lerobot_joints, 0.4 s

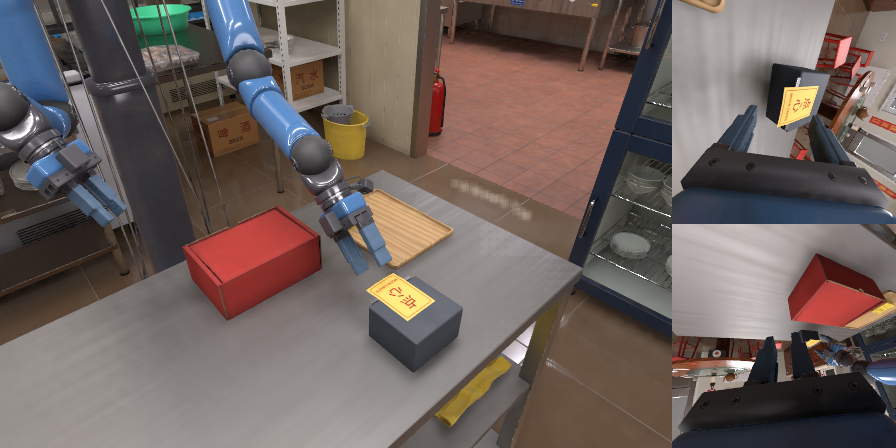R joints 18 -9 129 29 -91 -41, 464 -224 228, 55 34 -76, -52 85 0, 22. L joints -12 29 54 -14 -40 -71, 746 113 105, 71 1 -71, 71 0 71, 72. Torso joints 774. Base. Camera 1197 -325 635, -64 51 -58, 64 77 -3
{"right_j1.pos": 17.6, "right_j2.pos": -8.9, "right_j3.pos": 128.6, "right_j4.pos": 29.2, "right_j5.pos": -90.7, "right_j6.pos": -41.0, "right_grip.pos": 24, "left_j1.pos": -11.7, "left_j2.pos": 29.0, "left_j3.pos": 53.9, "left_j4.pos": -13.9, "left_j5.pos": -39.5, "left_j6.pos": -70.6, "left_grip.pos": 76, "t1.pos": 774.1, "forward.pos": 0.0, "left.pos": 0.0, "turn_left.pos": 0.0}

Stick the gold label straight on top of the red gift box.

{"right_j1.pos": 17.7, "right_j2.pos": -9.0, "right_j3.pos": 128.7, "right_j4.pos": 29.3, "right_j5.pos": -90.7, "right_j6.pos": -41.0, "right_grip.pos": 24, "left_j1.pos": -10.9, "left_j2.pos": 38.0, "left_j3.pos": 34.5, "left_j4.pos": -16.5, "left_j5.pos": -29.1, "left_j6.pos": -67.8, "left_grip.pos": 36, "t1.pos": 774.1, "forward.pos": 0.0, "left.pos": 0.1, "turn_left.pos": 0.0}
